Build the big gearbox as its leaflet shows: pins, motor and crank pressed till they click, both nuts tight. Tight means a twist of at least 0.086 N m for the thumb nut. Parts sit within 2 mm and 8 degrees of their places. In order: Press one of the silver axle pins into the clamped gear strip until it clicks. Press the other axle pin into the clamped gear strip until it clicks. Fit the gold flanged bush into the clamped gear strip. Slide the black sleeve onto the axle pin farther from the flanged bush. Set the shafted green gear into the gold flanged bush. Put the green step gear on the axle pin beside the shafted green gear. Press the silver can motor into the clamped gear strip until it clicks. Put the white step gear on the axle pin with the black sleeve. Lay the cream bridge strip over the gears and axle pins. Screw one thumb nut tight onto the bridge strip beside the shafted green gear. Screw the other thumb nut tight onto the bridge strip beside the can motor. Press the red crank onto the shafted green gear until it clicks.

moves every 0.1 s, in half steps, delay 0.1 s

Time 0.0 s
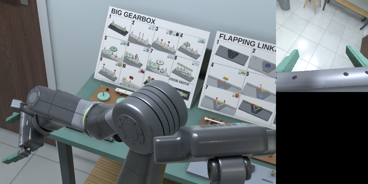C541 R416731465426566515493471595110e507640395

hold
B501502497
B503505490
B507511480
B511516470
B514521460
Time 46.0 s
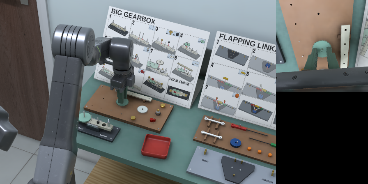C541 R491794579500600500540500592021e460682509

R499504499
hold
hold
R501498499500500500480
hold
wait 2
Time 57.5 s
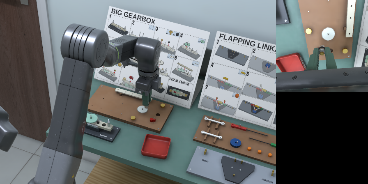C541 R511781561501600500539500592014e469674496

R400490470
R402496464
R405500459
R413508447
R425516442
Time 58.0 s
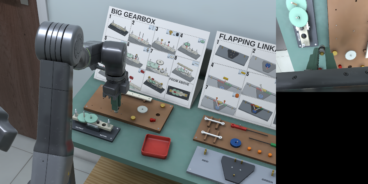C541 R481780550501600500540500592014e453664483

R454526458
R482532478
R497522492
R500506497
hold
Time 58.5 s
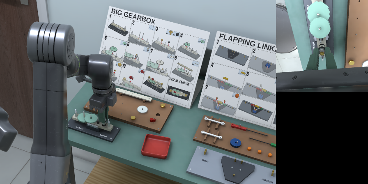C541 R475786544500600500539500592014e450663482

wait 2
R499502499
R499506499
R499508499
R501506499
R501504499
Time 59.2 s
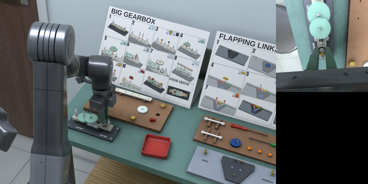C541 R475787544500600500539500592014e450663483

hold
hold
R501502499
R503502497
hold
hold
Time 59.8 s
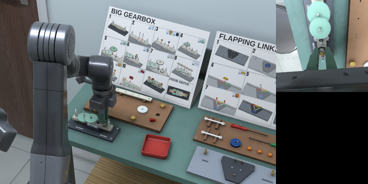C541 R475787544500600500539500592014e451663483

hold
hold
hold
R500500500
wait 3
R500508497
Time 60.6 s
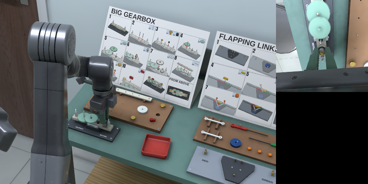C541 R476788544500600500540500592014e451664483

R500516497
R500522500
R500520500
R501520499
R501526499
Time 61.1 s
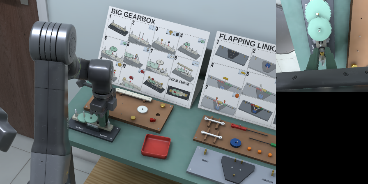C541 R475791544500600500539500592014e451665486

R501526499
R501524499500500500500
hold
hold
R501510499
R501498499
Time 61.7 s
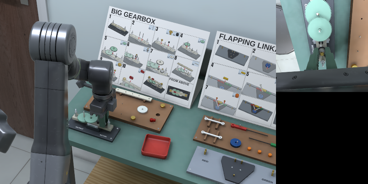C541 R475792544500600501539499592014e451665486

R501494499
hold
hold
R501494499500500500511
hold
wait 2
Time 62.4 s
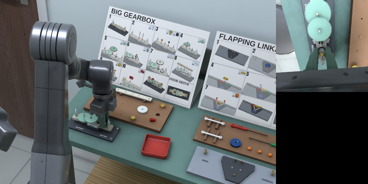C541 R476791544500600500539500592025e451665485

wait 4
R499500499
hold
hold
hold
R500482497
R503462500
R512440508
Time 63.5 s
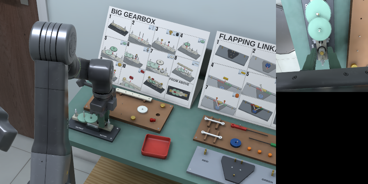C541 R475788544500600500539500592025e451663483

R528430517
R548444533
R567466545500500500523
R576486554
R577498555
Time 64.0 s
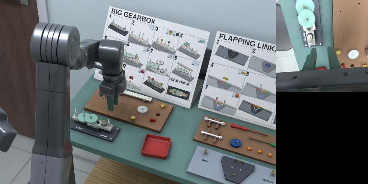C541 R488775553500600500539500592025e456665485

R576512554
R573524551
R563542544
R550556535
R531554520
